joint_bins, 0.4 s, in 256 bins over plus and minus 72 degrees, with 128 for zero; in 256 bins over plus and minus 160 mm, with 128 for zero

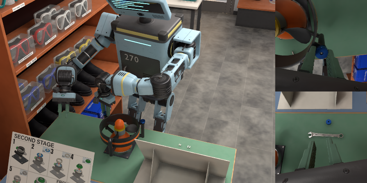R joints 50 31 -34 102 -138 81 13, 562 -188 201, 53 27 -81, 44 -90 0, 24. L joints 92 8 -95 92 83 -85 -104, 393 -35 170, -1 0 -100, -16 -99 0, 24. Torso joints 512. Base. Camera 1529 845 1259, -71 -43 -56, -51 86 -1

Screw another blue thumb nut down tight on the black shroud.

128 128 128 128 128 128 128 56 130 128 125 128 130 131 41 0 128 128 128 128
